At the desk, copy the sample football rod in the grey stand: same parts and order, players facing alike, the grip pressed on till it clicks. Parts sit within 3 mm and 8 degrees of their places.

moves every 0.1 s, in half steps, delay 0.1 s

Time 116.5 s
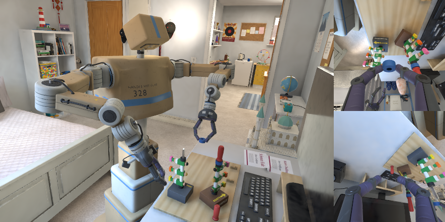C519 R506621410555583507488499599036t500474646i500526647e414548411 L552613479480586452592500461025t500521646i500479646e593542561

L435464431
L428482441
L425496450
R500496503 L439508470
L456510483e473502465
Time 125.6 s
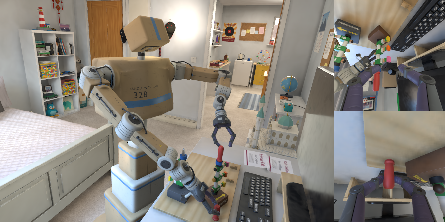C519 R565668425570571490514500599018t500482646i500516646e470586445 L581621481503570428600500504041t500529646i500471647e595555583

R494448502t500531483i500459473
R489422505500498500500t500530484
R484402512500494500500i500458473e468444435
R478396518500490500500e467438440
R475394523502486499500e467438447
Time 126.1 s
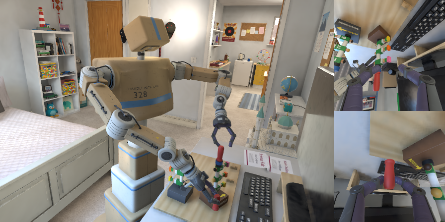C519 R563652426570571491513500599017t500483645i500516646e463578431 L581621481503570428600500504041t500529646i500471647e595555583

R468396528502484499500
R462400532501482502500
R456402539501478502500
R454406543501476502500
R451408548500476500500
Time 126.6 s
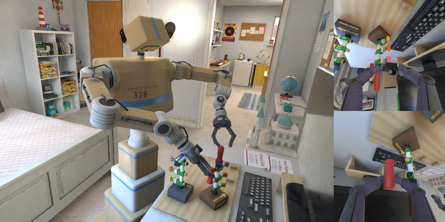C519 R555626434571570501498500600017t500483645i500516646e452562419 L581621481503570428600500504041t500529646i500471647e595555583

R447414550501474502500e465444478
R441422555501472502500
R438432557501472502500
R434444562501474502500
R435460564501476502500
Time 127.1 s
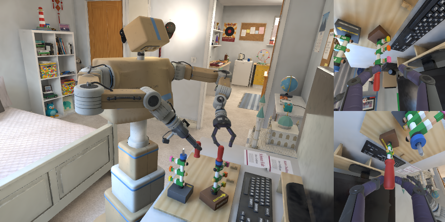C519 R540604448569570517475501597017t500483645i500516646e442549414 L581621481503570428600500504041t500529646i500471647e595556583

R445482554501482502500
R460500536503488500500
R478504521
hold
hold
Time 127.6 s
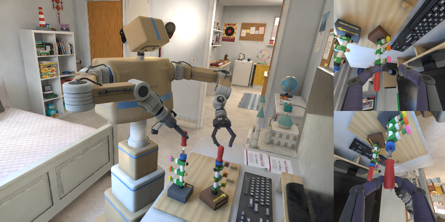C519 R528600460566570527463500593017t500483645i500516646e436547412 L581621481503570428600500504041t500529646i500471647e595556583

hold
hold
hold
R498502501
R498506501
R501508502
